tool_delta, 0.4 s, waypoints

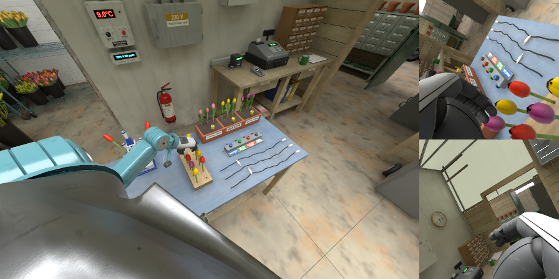R 361 -78 179, -33 22 92, 88 -27 38, 96, tips 15 -12 123, 21 106 124, 4 106 125. L -108 552 410, -13 95 27, -88 1 -47, 35, tips 15 -22 124, 21 -72 126, 4 -72 125. Base. Head 34 49. Camera 777, 0 75 66, 100 0 0

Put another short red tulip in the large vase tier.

R500500500 L505501520499500500497t500497500i500503500m500503500 B500500500
